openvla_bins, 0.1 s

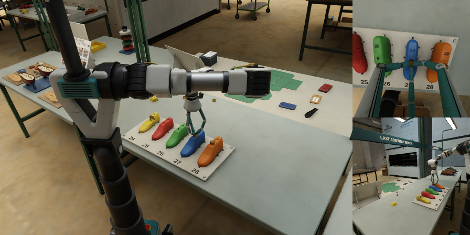R 92 73 1385, 10 82 57, 43 48 -77, 8, tips 0 -10 199, 10 6 199, -8 5 199. Base. Camera 954, -10 -82 -57

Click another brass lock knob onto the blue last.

128 129 129 128 128 128 4 128 125 128 127 127 128 128 128 128 128 128 128
